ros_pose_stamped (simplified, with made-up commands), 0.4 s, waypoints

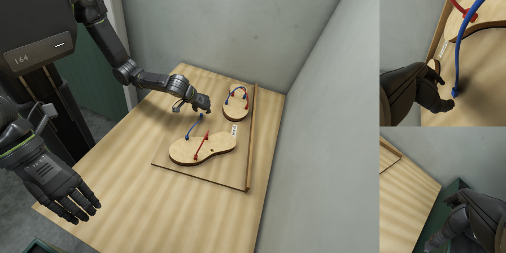R 522 -225 246, 0 0 -100, 100 0 0, 81, tips 13 -10 103, 18 89 104, 3 90 105, -11 90 102, -24 88 86. L 531 329 52, -14 43 -89, -94 -33 -1, 23, tips 13 -15 104, 13 -63 105, 5 -37 62, -8 -33 55, -18 -33 50. Base. Camera 774 -258 638, -30 60 -74, 85 52 7
right_pose: {position: {x: 0.5224, y: -0.2247, z: 0.2461}, orientation: {x: -0.707, y: -0.707, z: 0.000, w: 0.001}}
right_gripper: {position: 0.0806}
right_thumb: {thumb_x: 0.0126, thumb_y: -0.0103, thumb_z: 0.1033}
right_index: {index_x: 0.0177, index_y: 0.0890, index_z: 0.1043}
right_middle: {middle_x: 0.0033, middle_y: 0.0896, middle_z: 0.1053}
right_ring: {ring_x: -0.0105, ring_y: 0.0899, ring_z: 0.1022}
right_little: {little_x: -0.0237, little_y: 0.0878, little_z: 0.0858}
left_pose: {position: {x: 0.5308, y: 0.3288, z: 0.0523}, orientation: {x: -0.793, y: 0.563, z: 0.188, w: 0.137}}
left_gripper: {position: 0.0227}
left_thumb: {thumb_x: 0.0126, thumb_y: -0.0147, thumb_z: 0.1041}
left_index: {index_x: 0.0127, index_y: -0.0634, index_z: 0.1053}
left_middle: {middle_x: 0.0053, middle_y: -0.0367, middle_z: 0.0621}
left_ring: {ring_x: -0.0083, ring_y: -0.0334, ring_z: 0.0554}
left_little: {little_x: -0.0180, little_y: -0.0328, little_z: 0.0503}
base: {forward: 0.0000, left: 0.0000, turn_left: 0.000}

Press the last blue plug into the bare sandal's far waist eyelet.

right_pose: {position: {x: 0.5224, y: -0.2246, z: 0.2461}, orientation: {x: -0.707, y: -0.707, z: 0.001, w: 0.001}}
left_pose: {position: {x: 0.5306, y: 0.3289, z: 0.0486}, orientation: {x: -0.796, y: 0.560, z: 0.186, w: 0.134}}
left_gripper: {position: 0.0210}
left_thumb: {thumb_x: 0.0126, thumb_y: -0.0168, thumb_z: 0.1041}
left_index: {index_x: 0.0126, index_y: -0.0608, index_z: 0.1054}
left_middle: {middle_x: 0.0053, middle_y: -0.0368, middle_z: 0.0620}
left_ring: {ring_x: -0.0084, ring_y: -0.0333, ring_z: 0.0554}
left_little: {little_x: -0.0178, little_y: -0.0328, little_z: 0.0503}
